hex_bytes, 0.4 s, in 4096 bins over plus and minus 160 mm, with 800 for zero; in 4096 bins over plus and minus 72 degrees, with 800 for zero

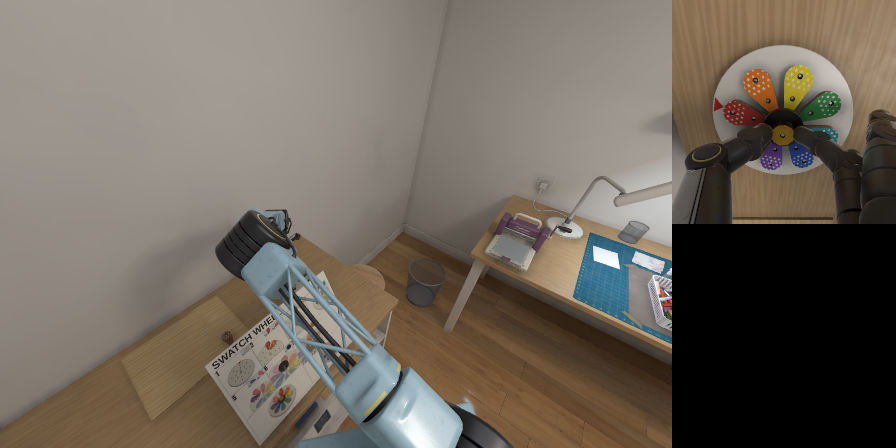R -224 900 797, -1 100 0, 72 0 -70, 24, tips 0 -26 175, 30 108 170, 0 21 177, -30 95 176. Base. Camera 1757, 0 63 78, 100 0 0

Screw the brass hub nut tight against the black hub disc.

7F67FB7F48017FF7A8EE880078382C800800800800891833800800800800800800
